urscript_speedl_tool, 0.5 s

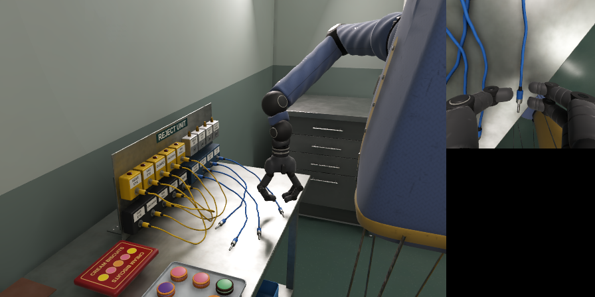R 193 652 1216, 1 100 -3, 99 0 12, 24, tips 0 -24 158, 15 23 160, -15 23 160. Base. Camera 689, -1 35 94, 100 2 0

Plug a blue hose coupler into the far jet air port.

speedl(in_tool([0.000, 0.000, 0.063, 0.00, 0.00, -0.02]), a=5)
rq_move(213)
set_thumb([0.000, 0.000, 0.000])
set_index([0.000, 0.000, 0.000])
set_middle([0.000, 0.000, 0.000])
set_base([0.000, 0.000, 0.000])
